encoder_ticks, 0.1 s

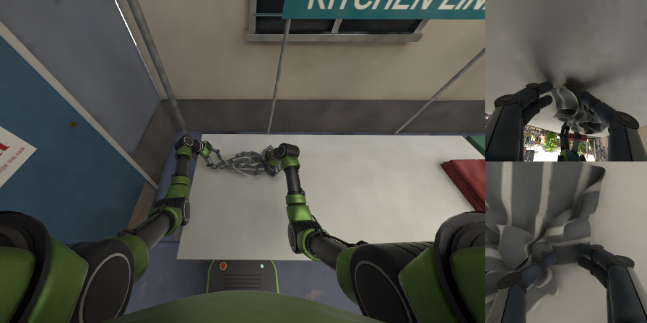R joints -2 14 88 26 -74 137, 600 -157 799, -2 -2 -100, -71 -70 3, 31, tips 0 -24 145, 12 24 147, -12 24 147. L joints 7 27 64 44 -67 160, 649 145 803, -19 -53 -82, 95 -30 -3, 40, tips 0 29 145, 12 -28 146, -12 -28 146. Torso joints 598. Base. Head 0 55. Camera 105 1 1593, 57 0 -82, 0 -100 0
2024,2212,3052,2343,1208,3605,31,0,-24,145,12,24,147,-12,24,147,2124,2356,2772,2554,1282,3873,40,0,29,145,12,-28,146,-12,-28,146,598,0,0,2048,2048,2674

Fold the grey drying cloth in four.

2022,2214,3041,2337,1209,3605,35,0,-28,146,12,24,146,-12,24,146,2116,2408,2691,2538,1244,3863,40,0,29,145,12,-28,146,-12,-28,146,598,0,0,2048,2048,2672
